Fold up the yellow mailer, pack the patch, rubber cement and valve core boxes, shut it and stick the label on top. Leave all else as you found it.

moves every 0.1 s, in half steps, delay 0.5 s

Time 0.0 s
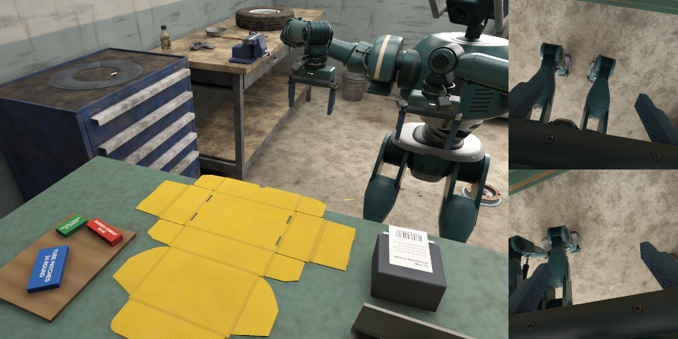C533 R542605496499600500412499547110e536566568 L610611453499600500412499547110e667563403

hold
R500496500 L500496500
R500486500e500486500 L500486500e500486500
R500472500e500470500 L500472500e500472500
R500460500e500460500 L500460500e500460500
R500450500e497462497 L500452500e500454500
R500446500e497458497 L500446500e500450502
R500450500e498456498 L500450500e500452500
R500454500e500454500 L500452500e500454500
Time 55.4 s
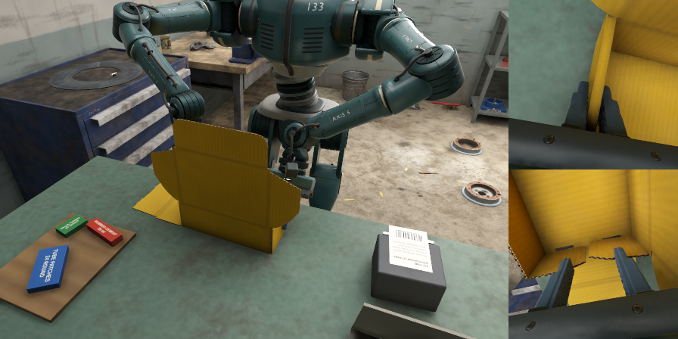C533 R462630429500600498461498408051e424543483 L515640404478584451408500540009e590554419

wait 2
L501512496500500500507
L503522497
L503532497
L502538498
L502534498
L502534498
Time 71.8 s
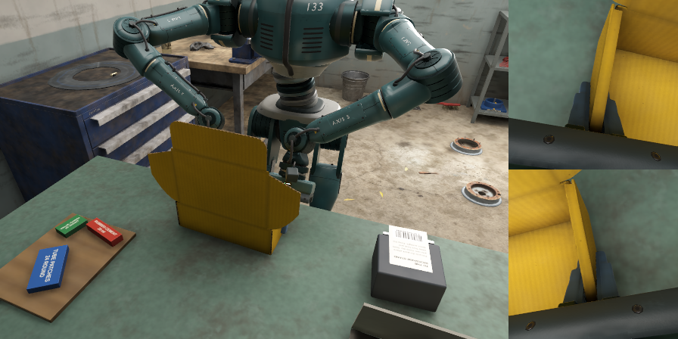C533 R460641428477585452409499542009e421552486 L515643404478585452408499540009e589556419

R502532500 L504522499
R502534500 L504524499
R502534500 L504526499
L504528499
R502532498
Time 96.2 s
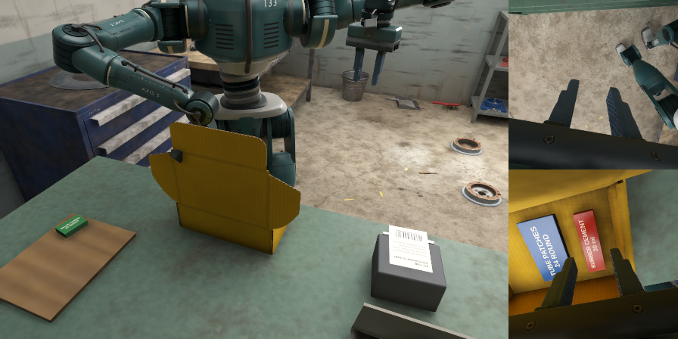C533 R471625427500600499409500541042e402544445 L570572460501600499421501561035e624525511

R374500486502508500500e424500596
R374502477502508502503e438500591
R373500473500508502500e451502588
R375502471500508502504
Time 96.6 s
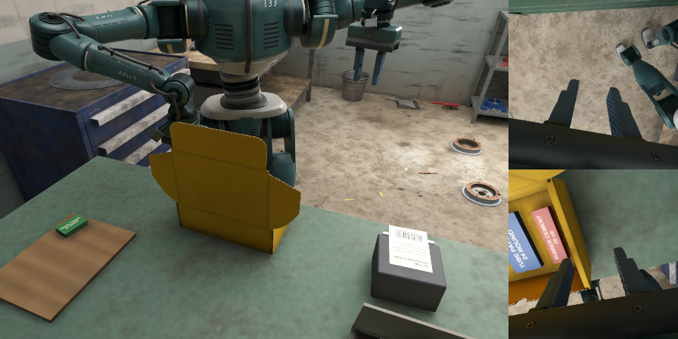C533 R452623439500600500410500544050e382544460 L570572460501600499421501561035e624526512

R380504460500508502500
R388510448502508502504
R407518427500506500500
R423524410500504500500
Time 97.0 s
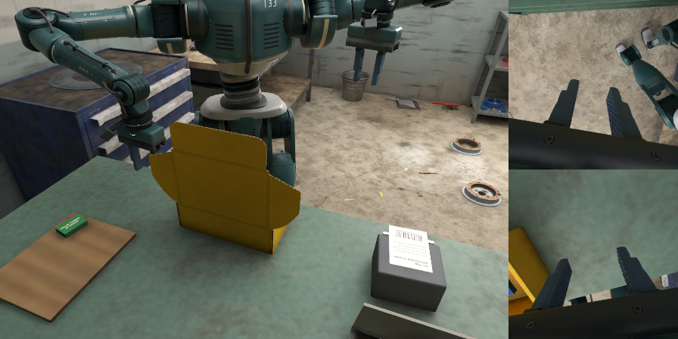C533 R425623436500600500413500549057e368544480 L570572460501600499421501561035e624526512

R444524408500504502500
R464522421
R484514452
Re507496485
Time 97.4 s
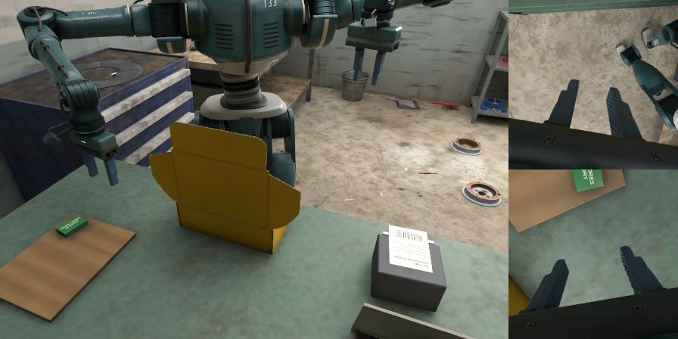C533 R401625427500600501416500554065e365545486 L570572460501600499421501561035e624526512

R500500498
hold
R500506500
R500534500
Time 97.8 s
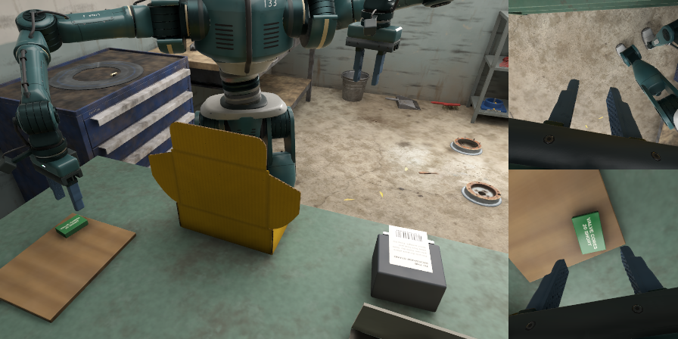C533 R389629410500600501417500556065e370546475 L570572460501600499421501561035e624526512

R500564502498502500500
R500572502
R500558500
R500530500
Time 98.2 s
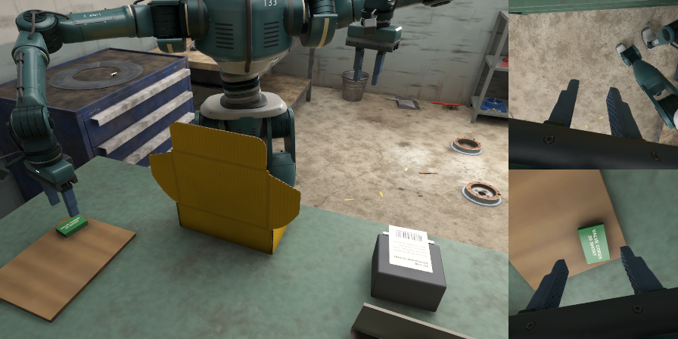C533 R389630409500600500417500555065e371546474 L570572460501600499421501561035e624525511

R502510500
hold
R500500500500500500460
R500500500500500500460
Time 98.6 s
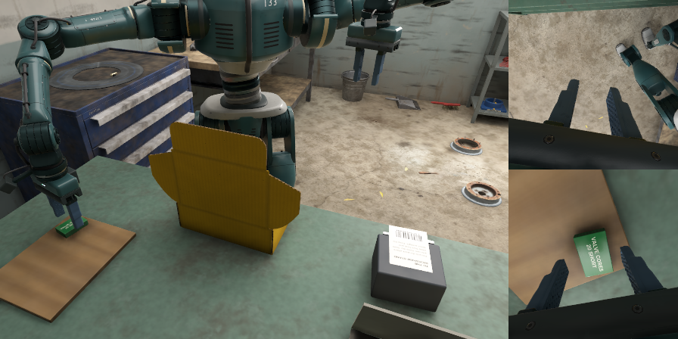C533 R389642410500600500417500556065e373550471 L570572460501600499421501561035e624525512

R500500500500500500460
R500500500500500500460
R500500500500500500460
R500500500500500500460
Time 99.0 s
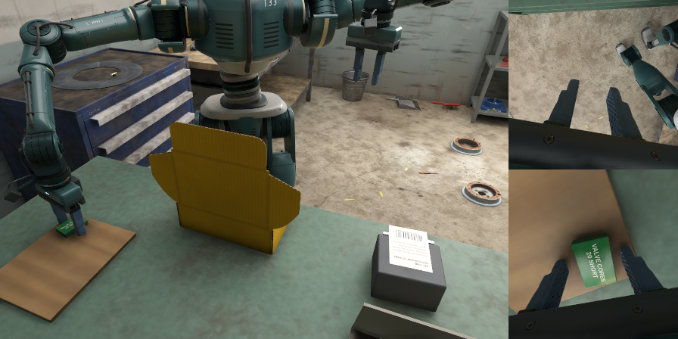C533 R389644409500600500417500556065e373551471 L570572460501600499421501561035e624525512

hold
hold
R502462502e492480509
R506424509
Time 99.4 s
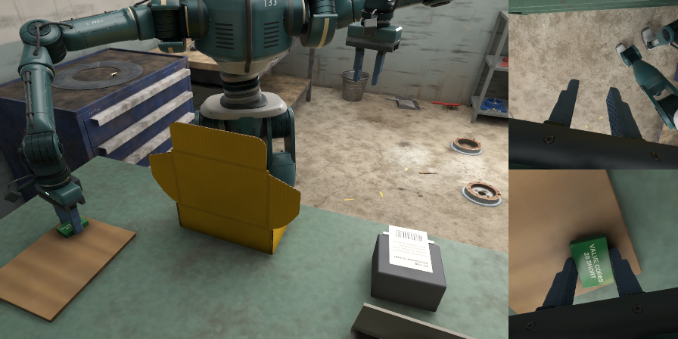C533 R389644409500600500417500556039e373551471 L570572460501600499421501561035e624525512

R522404531
R537406555502498500500
R552408564
R560414564502496500500
R578426557
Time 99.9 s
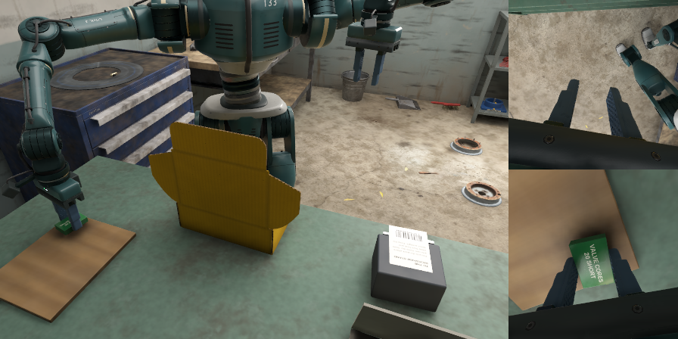C533 R390636410500600499417501556039e371547473 L570572460501600499421501561035e624525511

R594440549502496500500
R609462533500494500500
R621480518500494498500e532474435
R625494508502494498500
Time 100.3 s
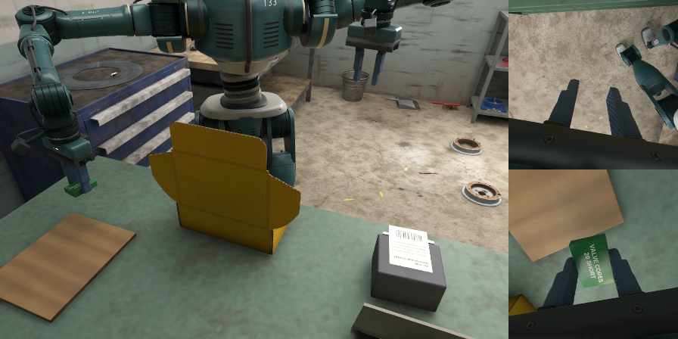C533 R402615424500600499416500554039e365544485 L570572460501600499421501561035e624525511

R626498504502494498500
R628500505500494498500
R626500504498494498500e578482414
R626500504500494498500e594484416
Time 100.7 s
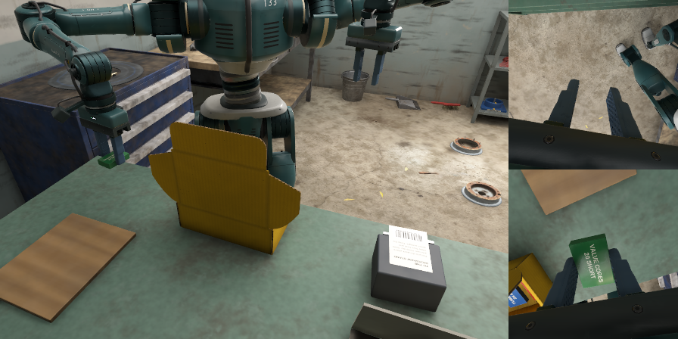C533 R422608430500600499414500552039e368541479 L570572460501600499421501561035e624526511

R626502502500494498500e603490422
R627504500e607496431
R624508494498496498500
R619518478498494500500
